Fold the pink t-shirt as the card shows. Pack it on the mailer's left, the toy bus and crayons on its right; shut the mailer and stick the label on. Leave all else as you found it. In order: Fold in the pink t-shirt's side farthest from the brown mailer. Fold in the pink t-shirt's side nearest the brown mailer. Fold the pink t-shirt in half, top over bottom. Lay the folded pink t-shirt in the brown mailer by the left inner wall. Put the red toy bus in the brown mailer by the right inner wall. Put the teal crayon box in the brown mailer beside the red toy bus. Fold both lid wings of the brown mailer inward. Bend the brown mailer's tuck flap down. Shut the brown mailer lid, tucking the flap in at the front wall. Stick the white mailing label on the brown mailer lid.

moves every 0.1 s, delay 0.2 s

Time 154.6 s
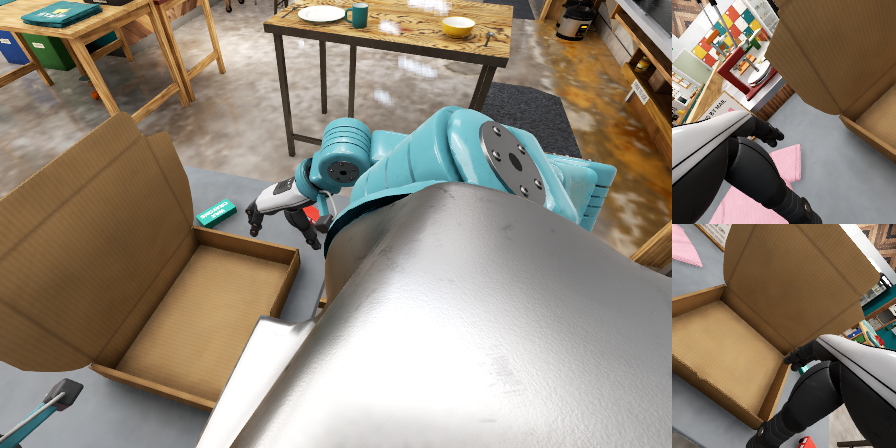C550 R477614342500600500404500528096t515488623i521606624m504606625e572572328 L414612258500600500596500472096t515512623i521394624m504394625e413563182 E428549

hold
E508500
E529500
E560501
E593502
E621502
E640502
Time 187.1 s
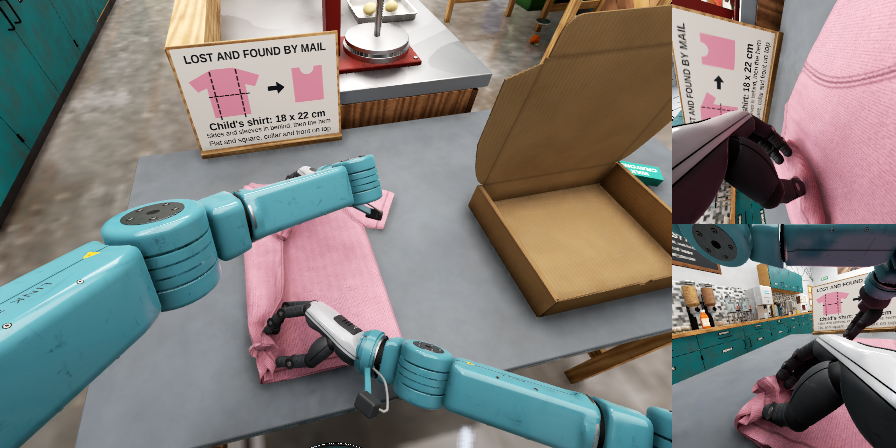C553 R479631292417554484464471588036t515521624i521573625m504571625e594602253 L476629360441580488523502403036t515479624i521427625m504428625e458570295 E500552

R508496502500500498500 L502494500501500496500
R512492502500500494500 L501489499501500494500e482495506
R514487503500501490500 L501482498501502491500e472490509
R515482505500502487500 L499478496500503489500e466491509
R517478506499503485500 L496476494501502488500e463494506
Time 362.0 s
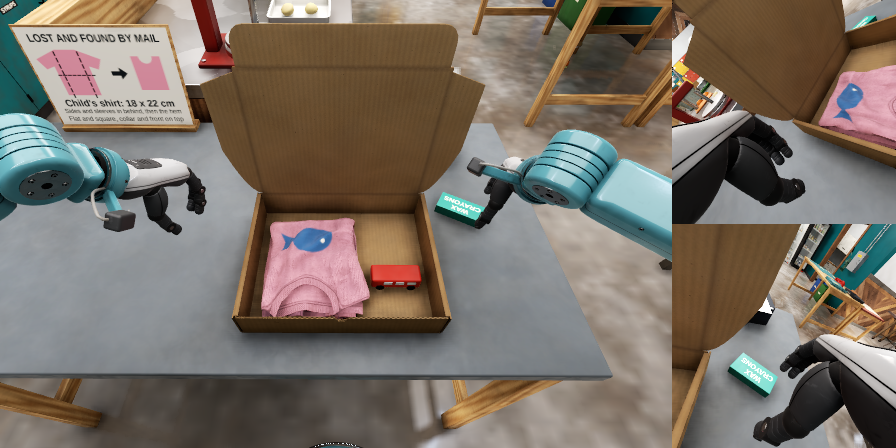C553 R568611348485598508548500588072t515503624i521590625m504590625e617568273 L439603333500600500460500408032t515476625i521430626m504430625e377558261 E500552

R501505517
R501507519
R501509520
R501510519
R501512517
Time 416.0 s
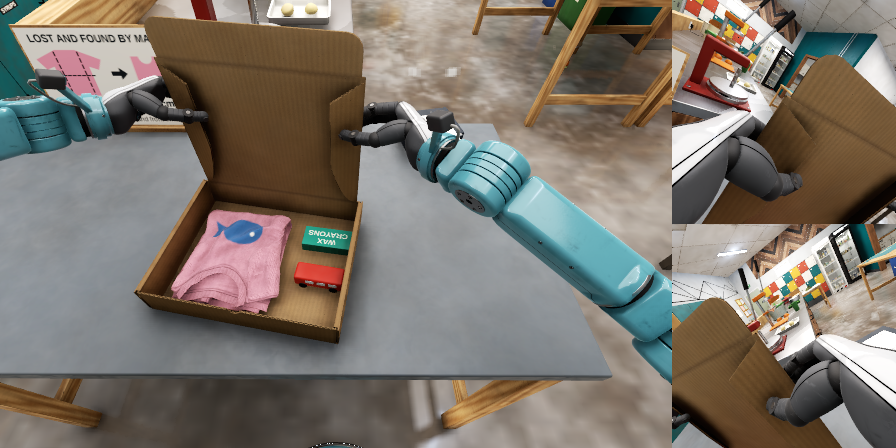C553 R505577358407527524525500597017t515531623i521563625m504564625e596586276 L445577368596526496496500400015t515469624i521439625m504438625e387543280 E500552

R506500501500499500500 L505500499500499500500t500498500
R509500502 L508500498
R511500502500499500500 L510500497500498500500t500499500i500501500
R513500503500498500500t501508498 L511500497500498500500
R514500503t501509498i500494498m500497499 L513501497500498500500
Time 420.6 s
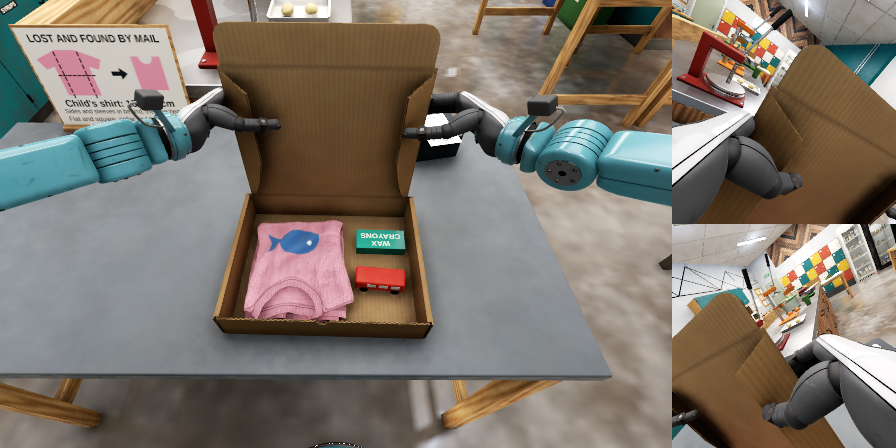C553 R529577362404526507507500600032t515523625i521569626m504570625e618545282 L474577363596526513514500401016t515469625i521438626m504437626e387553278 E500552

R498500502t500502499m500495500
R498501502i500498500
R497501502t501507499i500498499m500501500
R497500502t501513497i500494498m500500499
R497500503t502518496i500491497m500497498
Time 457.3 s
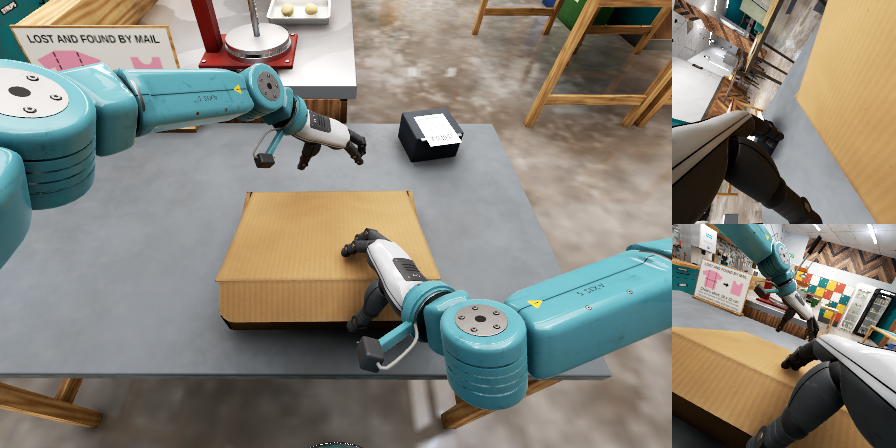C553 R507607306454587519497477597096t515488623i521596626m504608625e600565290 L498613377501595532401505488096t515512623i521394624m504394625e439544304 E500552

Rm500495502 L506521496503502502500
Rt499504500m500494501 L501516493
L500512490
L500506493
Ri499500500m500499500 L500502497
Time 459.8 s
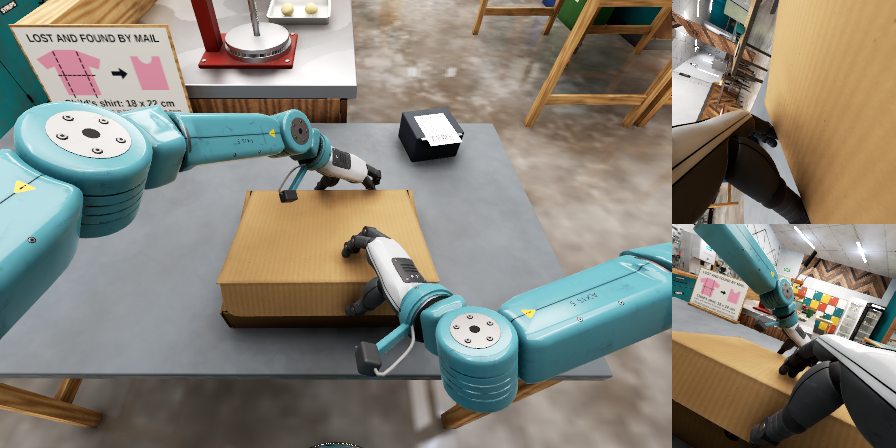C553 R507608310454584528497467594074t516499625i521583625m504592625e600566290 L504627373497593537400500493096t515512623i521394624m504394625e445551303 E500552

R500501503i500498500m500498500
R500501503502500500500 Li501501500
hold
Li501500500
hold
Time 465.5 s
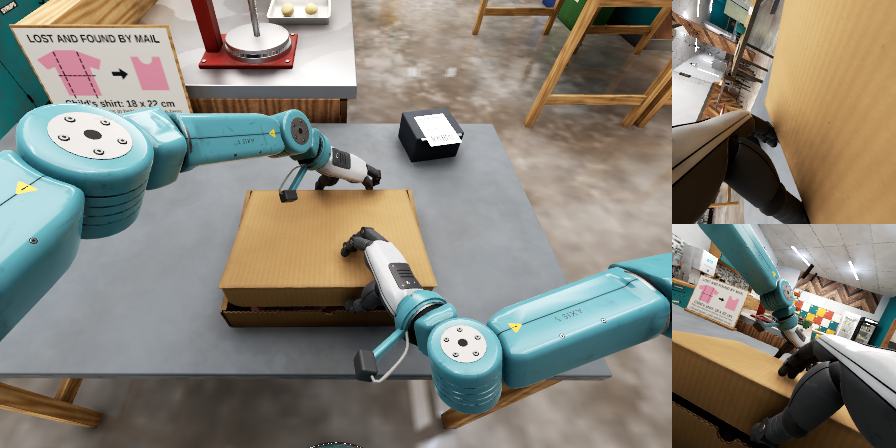C553 R506612313454581536497458591070t517500624i521581625m505589625e599569289 L504627373497593537400500493094t516507623i521403626m504394625e445551303 E500552

R500504501500500500500 Li500501500
R501503502499500500500 Li501501500
R501503502497500500500 Lt501500500i501500500
R500502502496500500500
R500502502496500500500
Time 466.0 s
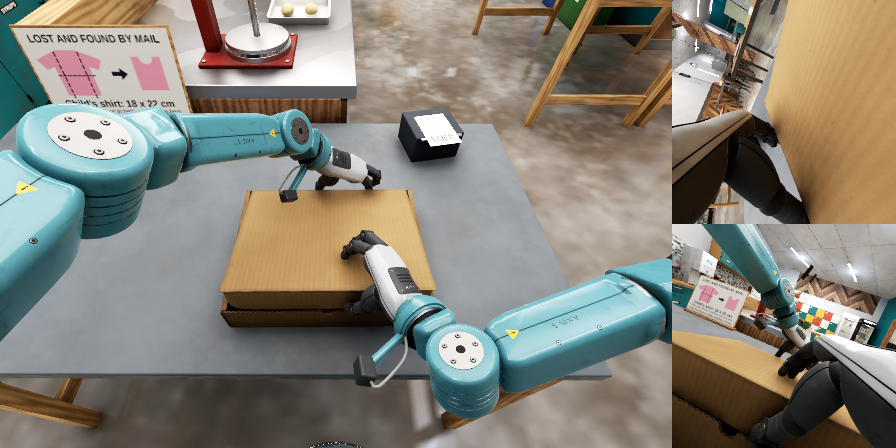C553 R506613313454581537497457590070t516500625i521581625m505590625e599570288 L505627373498593537400500493094t516508623i521403626m504394625e445551303 E500552

R500502503496501500500
R501502503496501500500
R501502503497500500500 Lt502500500
R501501502496500500500
R500501503
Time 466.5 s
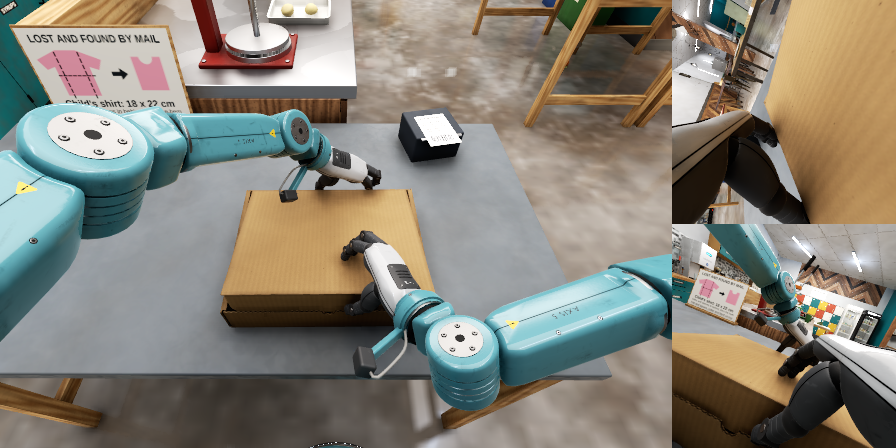C553 R506614313454583532497463593071t515499625i521581625m505590625e599569288 L505627373498593537400500493094t516507623i521402626m504394625e445551303 E500552

R500501503497500500500
hold
Lt502500500
Rt500509501i500499500m499498501 Li501501500
Rt500511501i500497500m499496501 Lt503500500
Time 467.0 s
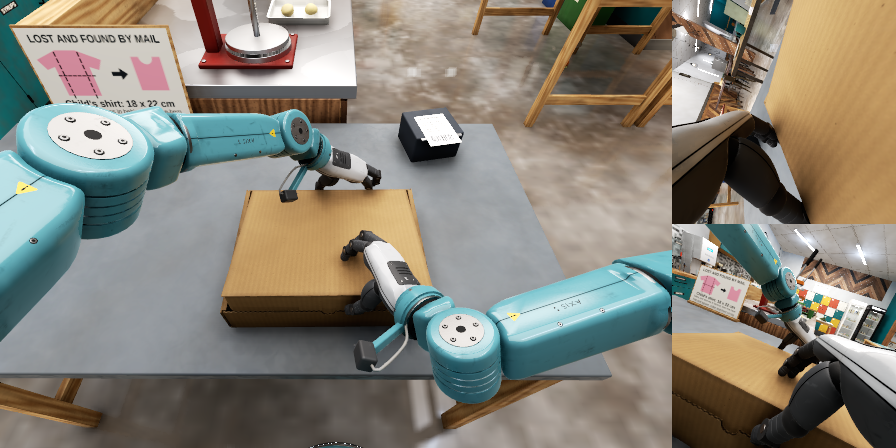C553 R506614313454584529497466594071t515499625i521580625m505589625e600568289 L504627373498593537400500493094t516507623i521403626m504394625e445551303 E500552

Rt500512501i500496500
Rt500514500i500496499m499496500
Rt500515501i500496500m499495500
Rt500516500i500497500m499494500 Li501501500
Rt500517500i500496500m499493500 Lt502501500
Rt501518500i500496499m500492500 Li501501501
Rt501519500i500495499m500491500 Li501500500
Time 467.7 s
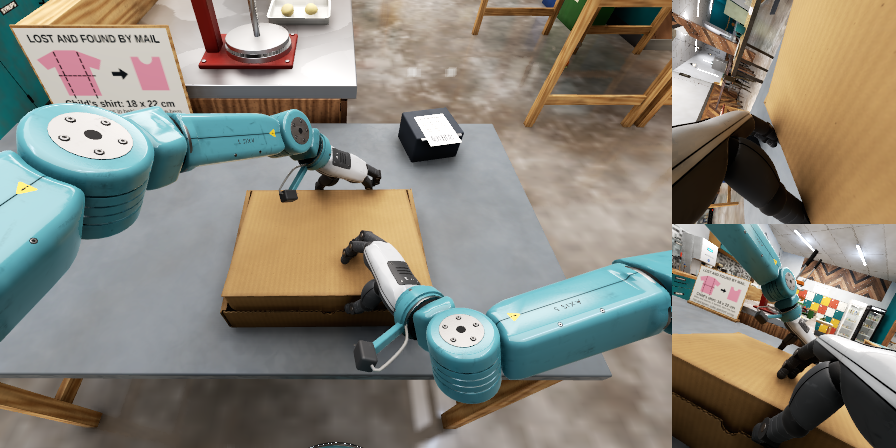C553 R506614313454584529497466594066t515501625i521575625m505589625e600568289 L504627373498593537400500493093t517507623i521404626m504394625e445551303 E500552

Rt501520499i500494499
Rt501517499i500496499
Rt501512500i500499500m499493500 Li501501501
Rt500505500i500503500m499496500
Li501501500
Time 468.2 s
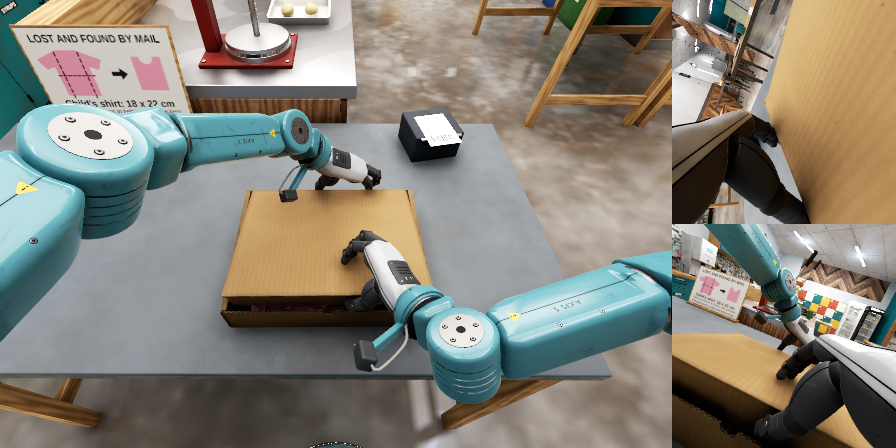C553 R506614313454584530497465594059t515506625i521573625m505588625e600568289 L504627373498593537400500493093t517507623i521404626m504394625e445551303 E500552

Rt500504500
Rt500504500i500502500m499496500 Li501500500
Rt500507500
Rt500511500i500499500m499495500
Rt501514500i500497500m500494500 Li501499500
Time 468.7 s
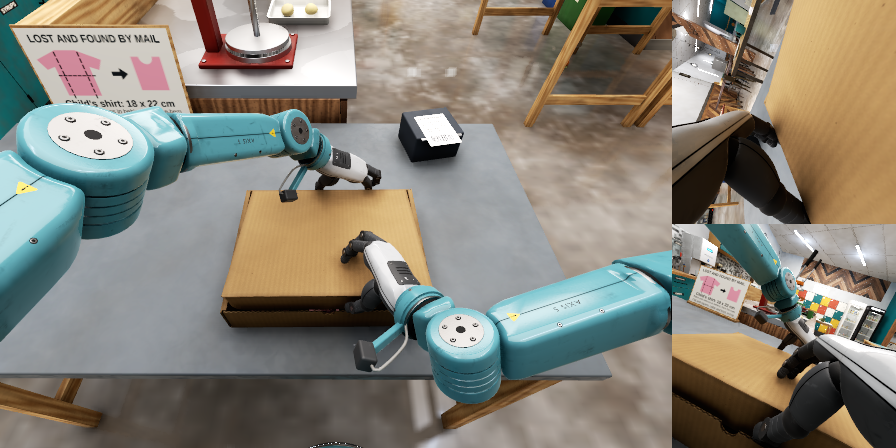C553 R506614313454584529497466594066t515501624i521576625m505588625e600568288 L504627373498593537400500493093t517507623i521405627m504394625e445551303 E500552

Rt501515501i500496500m500493500
Rt501514501i500498500m500494500 Li500499499
Rt500511501i500501501m499495500 Li500499499
Rt500508500i500503500
hold
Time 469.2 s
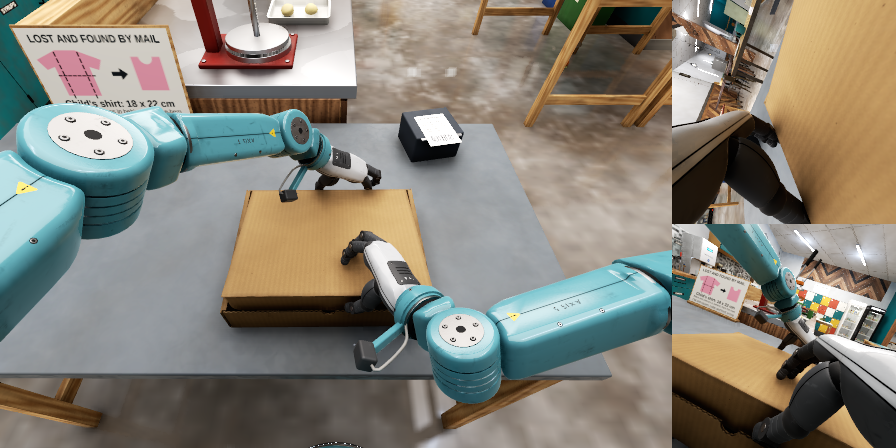C553 R506614313454584529497466594064t515502624i521573625m505588625e600568289 L504627373498593537400500493094t517507623i521403626m504394625e445551303 E500552

R500501501498501500500t500506500i500504500m499497500
R501500501496501500500t500499501i500514502m499505501
R501499500495501500500t500490500i500522502m499514501 Li501500501
R501499499494501500500t500488499i500522499m499517500 Li501501501
R499498497493500500500t500490498i500516497m500513499e500493504
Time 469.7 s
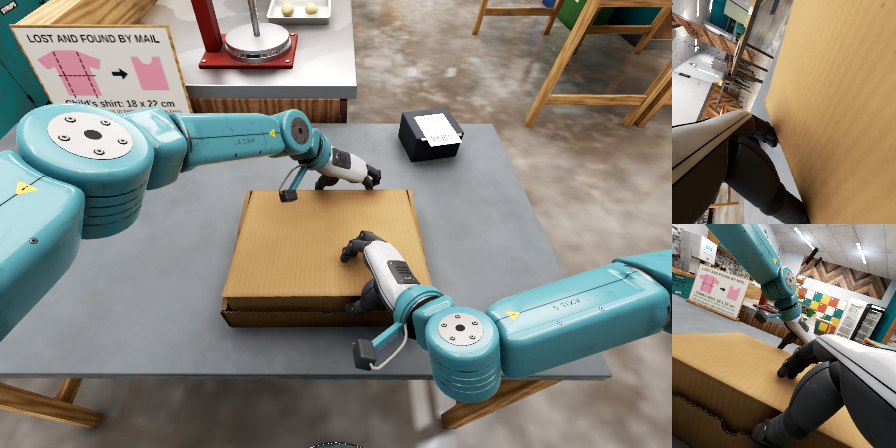C553 R506614313454584528497468595071t515499624i521580626m505589625e600568289 L504627373497593537400500493094t517507623i521403626m504394625e445551303 E500552

R499498496494500500500 Lt502500500
R500500494494500500500t500499500
R500501493494501500500
R500503492495500500500 Li500500499
R500506490497500500500 Li500499499
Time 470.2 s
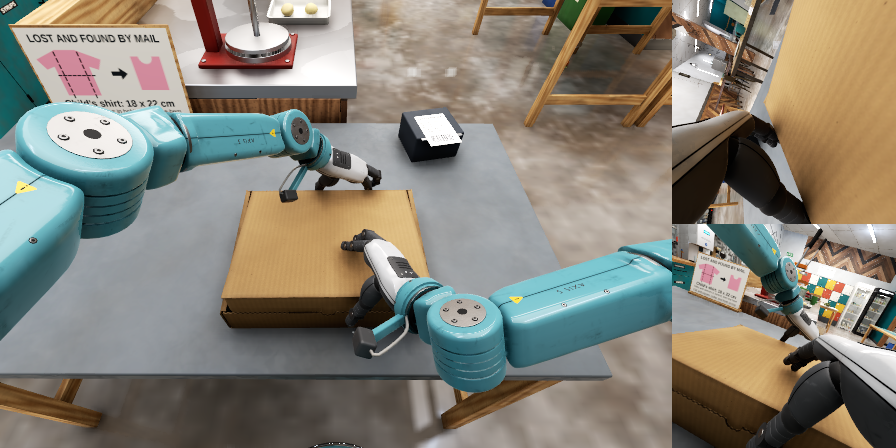C553 R506614311454587519498478598096t515487623i521605624m504606625e600566290 L505627373497593537400500493094t518508623i521403627m504394625e445551303 E500552

R500507491498500500500m500498501
Rm500496501 Li500500501
Li500502501
Rm500494501 Li500501500
Rm499494501
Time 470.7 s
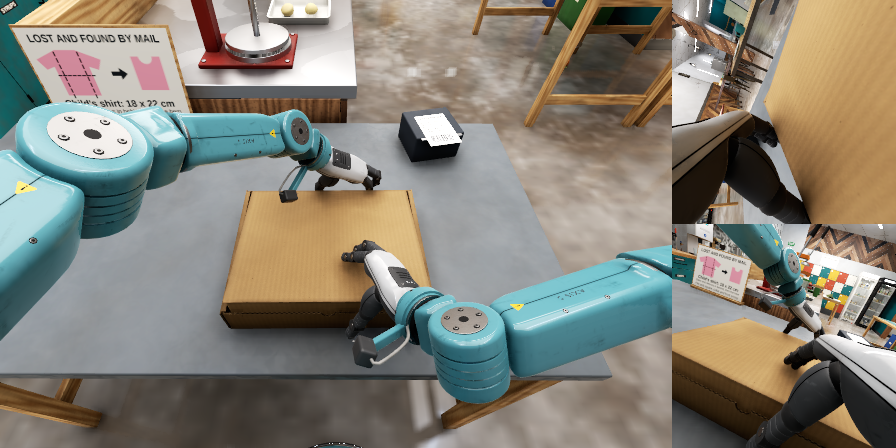C553 R506615307455588515498483598096t515488623i521606624m504610625e600567289 L504627373497593537400500493095t518508623i521402626m504394625e445551303 E500552

Rm499493501 Li500498499
R500502499
R500504499m499494501e499498502 Lt501500500i500500501
R500505499499500500500e499499501 Li500500501
R500504500 Li500501500
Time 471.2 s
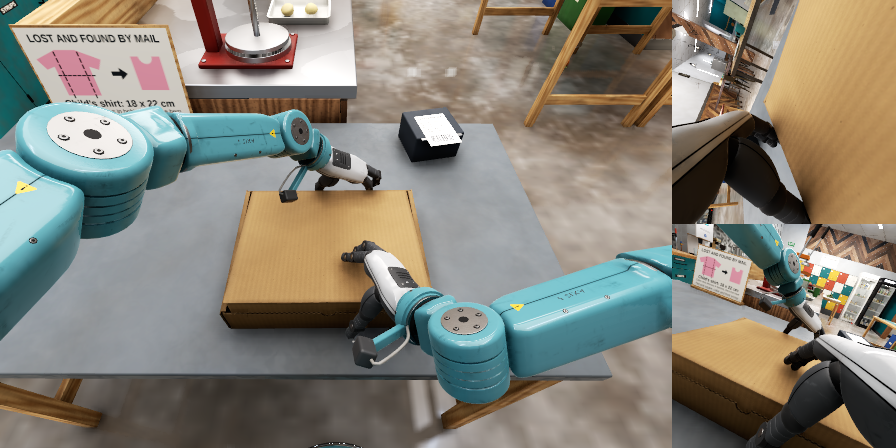C553 R506615307455588515498483598096t515488623i521606624m504607625e600567289 L504627373497593537400500493094t518508623i521403626m504394625e445551303 E500552

R500505500 Li500500499
R500505500 Li500495499
R500505499m500498501 Li501493498
R500505499 Li501493498
R500505499 Li500496499
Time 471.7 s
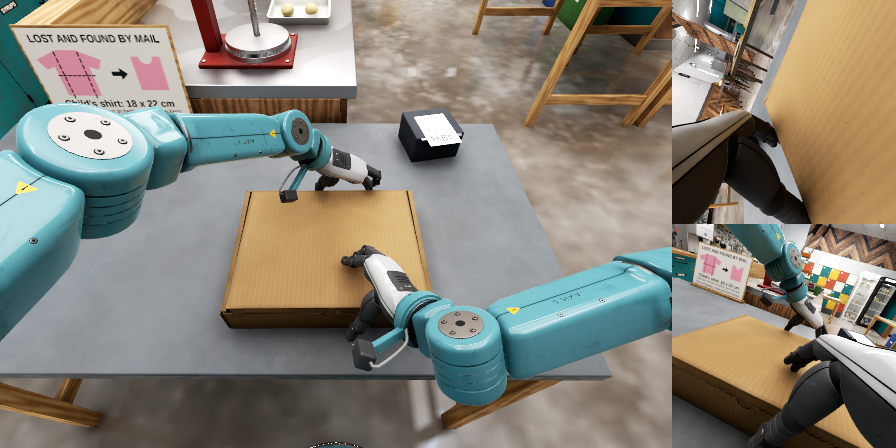C553 R506618307455588514498483599096t515488623i521606624m504604625e599568289 L505627373497593537400500493095t518508623i521401626m504394625e445551303 E500552

R500505499m500499500 Li500497499
R500505499 Li500498499
R500505499m499499500
R500505500
R500504500 Lt501500500
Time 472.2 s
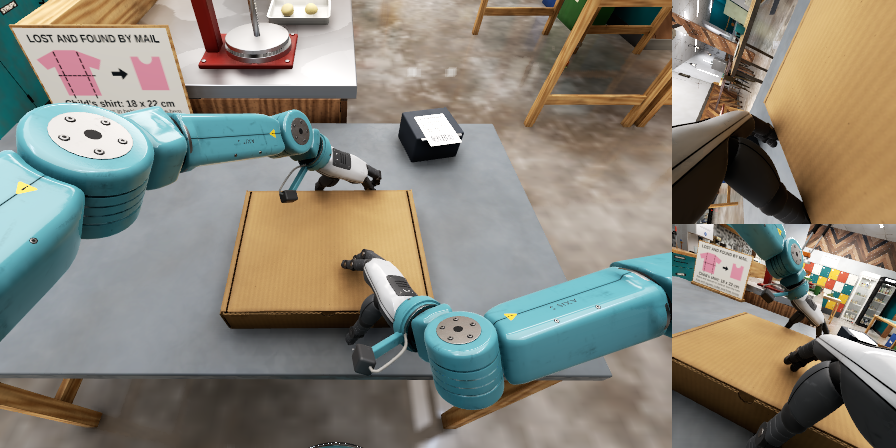C553 R506620306455588514498483598096t515488623i521606624m505606626e599569288 L505627373497593537400500493096t518508623i521396625m504394625e445551303 E500552

Rm499499500 Lt501500500
Lt500499500i500495498
hold
Li501494498
Li501496499
hold
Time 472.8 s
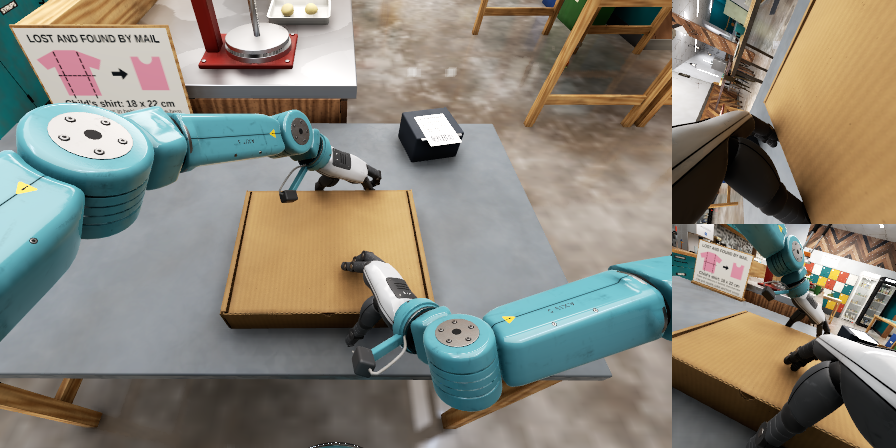C553 R506621306455588515498483598096t515488623i521606624m504606625e599570288 L505627373497593537400500493096t517507623i521396625m504394625e445551303 E500552

Lt500501500
hold
Rm498499501
hold
R500501500 Li500501500
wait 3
Rm499499500
hold
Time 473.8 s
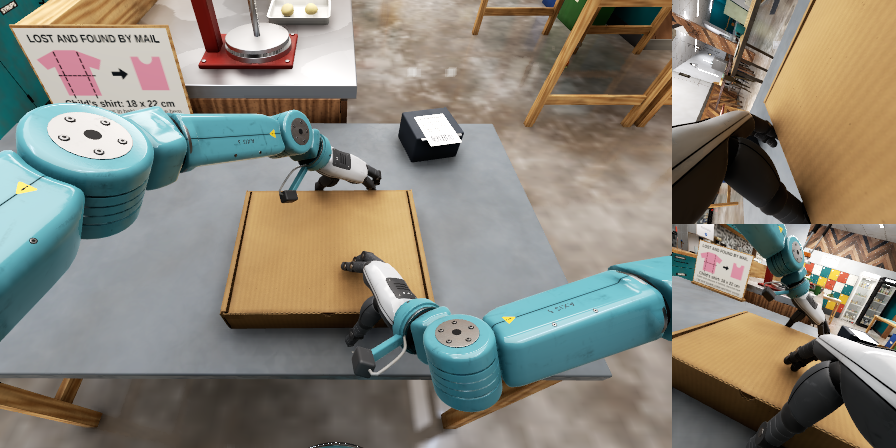C553 R506621306455588515498483598096t515488623i521606624m504606625e599570288 L504627373497593537400500493096t516508623i521395624m504394625e445551303 E500552

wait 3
Lt499500500i500502500
Li500503501
Li500504501
Rm499500500 Lt499502501i500505502
Lt499504501i499505502
Li499505501
Lt500502500
Rm499499500 Li501498500
R500500501t500502501i500497501m499496500 Li501492499
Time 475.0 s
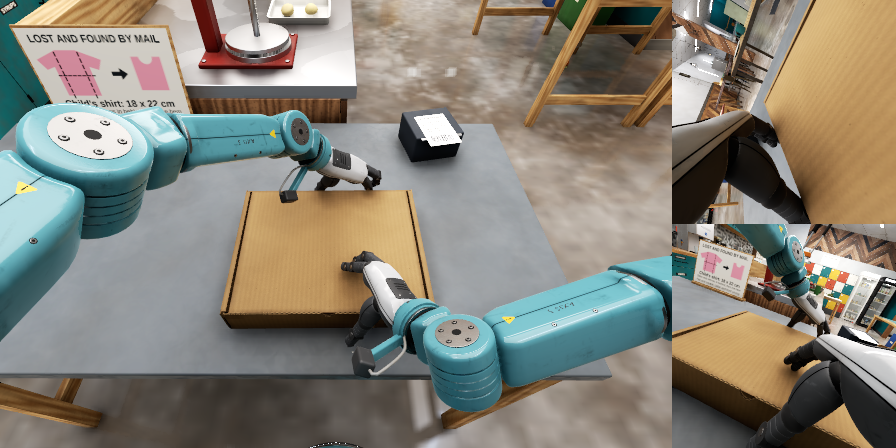C553 R506621306455588514498483598096t515488623i521606624m504607625e599570288 L505627373497593537400500493096t515512623i520402626m504394625e445551303 E500552

R500495501t500508501i500492501m500491500 L500497503i501493498
R501488501t500512501i500489501m500487500 L500494507i500495498
R502481501t500513501i500488500m500487500e503488505 L500489508i500497499
R503477503i500489499m500487500e503485506 L500486506
R505476505503500499500i500489500m500488500e505485504 L499482503
R508475507507500498500t500503498i500488500m500488500e507486502 L497479501
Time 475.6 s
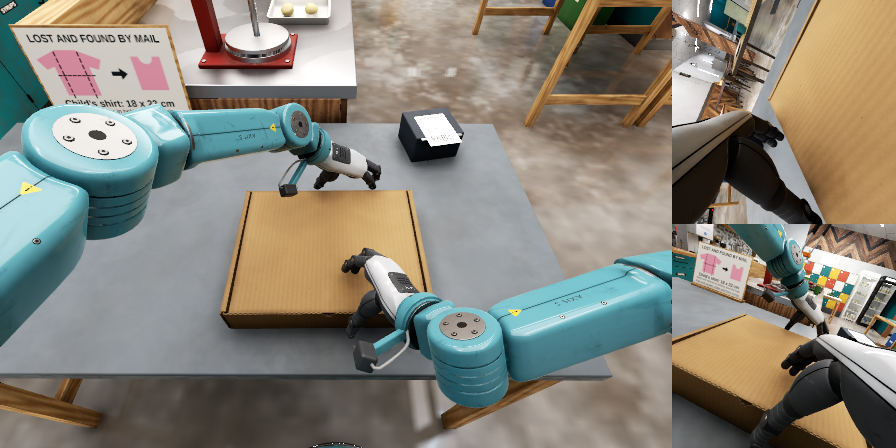C553 R507617306455588514498483599080t515499626i521594626m504594625e600567289 L504624375497593537400500493096t515512623i521394624m504394625e446551303 E500552

R514475512509500497500t500507499i500488500m500488500e512484499 L494476500
R518475516509500497500t500510499i500495500m500495500e517482495 L492476501
R523477520509500497500t500511500i500495500m500496500e522480490 L491477501
R525479523510500497500t500501500i500498500m500499500e524480487 L491478500
R527483524510500497500t500508499i500492499m500495499e524483483 L490480500
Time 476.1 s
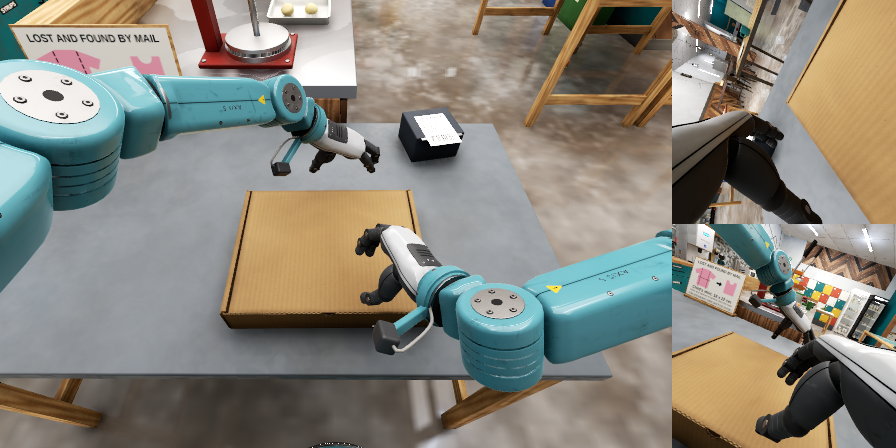C553 R513603312458587524497472596052t515510624i521577625m504576625e605559289 L502613376497593538400500493096t515512623i521394624m504394625e442542304 E500552

R527488525509500497500t500503500i500499500m500499500e523486481 L490482500
R526493524509500497500t500505500e520490482 L489483500
R525497523509500498500t500507500i500497500m500498500 L488484499
R525500523509500498500t500501500i500501500m500500501 L486484499
R526501523509500497500 L485484498
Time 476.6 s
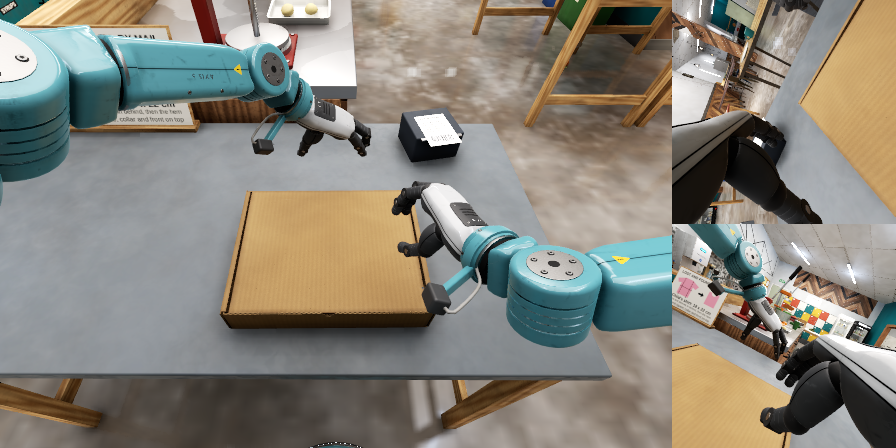C553 R526595325462584539495456590041t515518624i521573625m504574625e617550281 L497603376498593538400500493096t515512623i521394624m504394625e435533304 E500552

R527501524509500497500 L484484498
R528501524509500497500m500501500 L483484499
R528502525509500497500e508497488 L483485498
R528502525509500498500 L482486497
R527501526509500498500 L480487497
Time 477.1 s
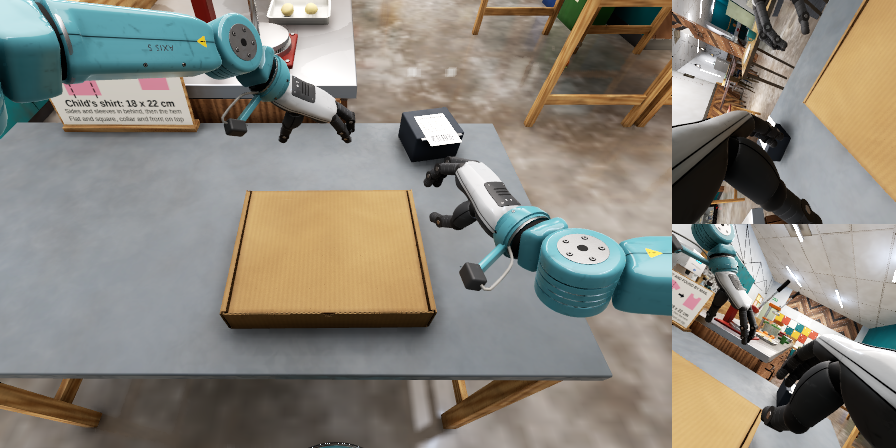C553 R540595339466578552492442581040t515519624i521574625m504574626e625549271 L489594375497593538400500493096t515512623i521394624m504394625e427526302 E500552

R526502526509501497500 L479487497
R524502527509501497500 L478487496
R521502528508500498500 L477488496
R517502528508500498500e495505507 L476490496
R514502529509500497500e492506511 L476490497
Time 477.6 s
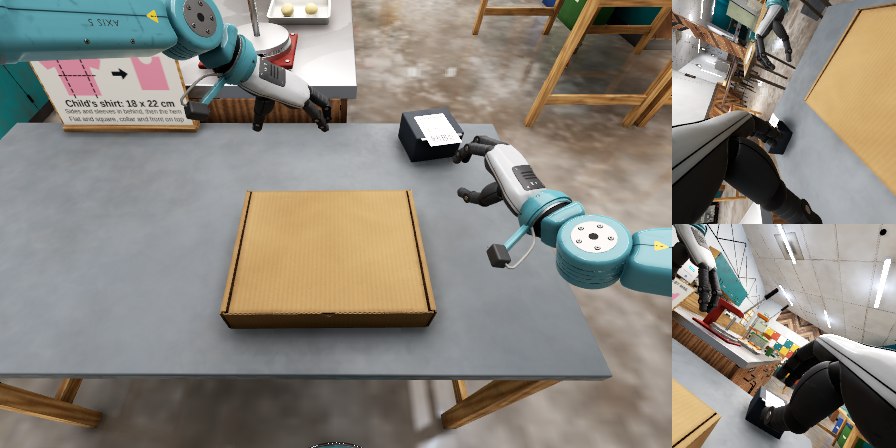C553 R554596353470570565490430571040t515519624i521574625m504575626e627550268 L478587373498593538400500493096t515512623i521394624m504394625e418521299 E500552

R511503530508500497500e490507513 L477492497
R508504531506500498500e488509515 L480493497
R507505532505500499500e486509517 L484495497
R506505533505500499500 L488497498
R505507533505501498500 L493498499
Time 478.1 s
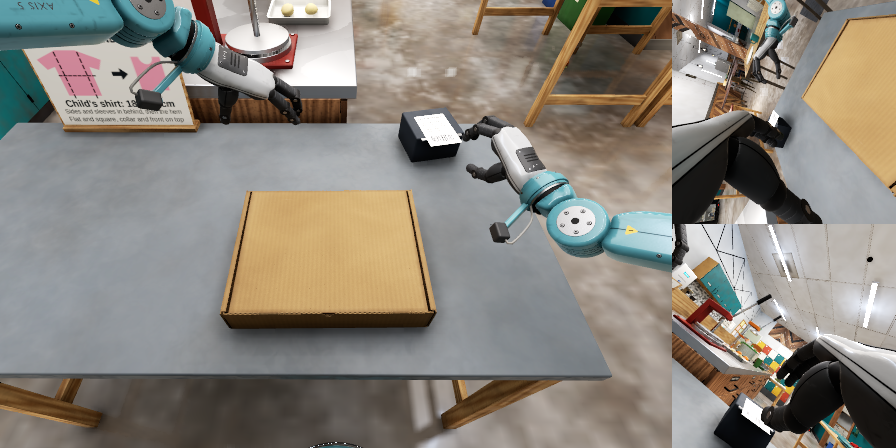C553 R561597370472562574486421560040t515519624i521574625m504575626e622554273 L466582371498593538400500493096t515512623i521394624m504394625e409519294 E500552

R505508532505501498500
R504507529504500499500 L500500500
R503506525503500499500
R501505520502500499500
R500504515502500499500
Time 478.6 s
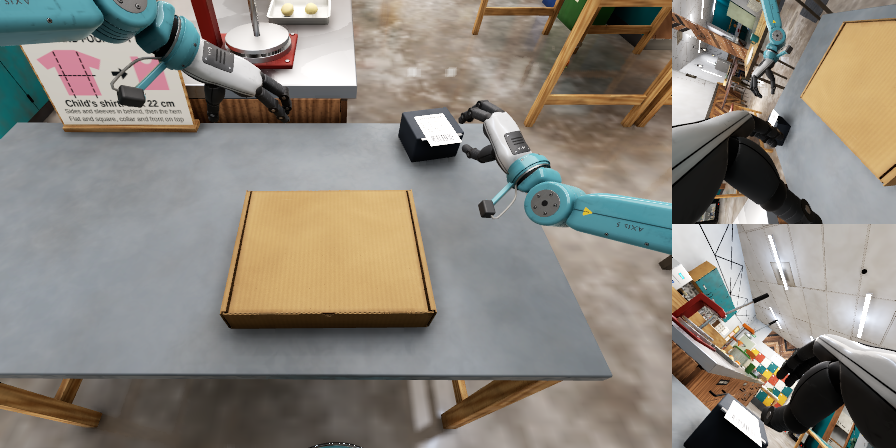C553 R564600387473555579484417553040t515519624i521574625m504575626e613560282 L463581370498593537400500493096t515512623i521394624m504394625e406519293 E500552

R500502508
hold
R501500500
hold
hold
hold
